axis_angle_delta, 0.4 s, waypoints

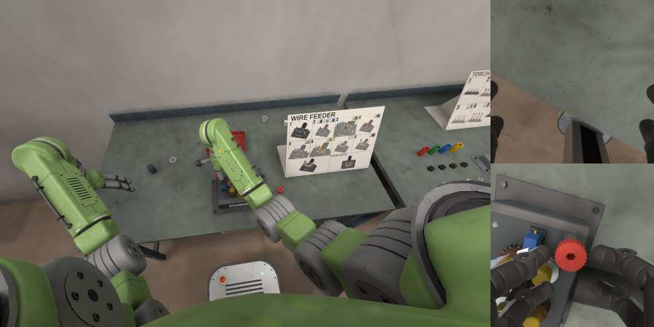R 503 28 126, 0 0 -100, 96 27 0, 36, tips 19 -26 147, 18 26 146, -18 25 147, -18 -26 146. L 419 424 203, 0 0 -100, 49 -87 0, 126, tips 18 74 147, 18 -74 147, -18 -74 147, -18 74 147. Base. Head -8 58. Camera 102 -8 830, 52 -8 -85, -14 -99 0

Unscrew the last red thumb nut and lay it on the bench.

right position: -0.4 0.0 0.0; rotation: -0.01 0.00 -1.00 16.5; gripper: 3.6; index: 0.0 0.1 0.0; middle: 0.0 0.0 0.0; ring: 0.0 0.0 0.0
left position: 0.0 0.0 0.0
base: 0.0 0.0 0.0
head: -0.1 -0.2
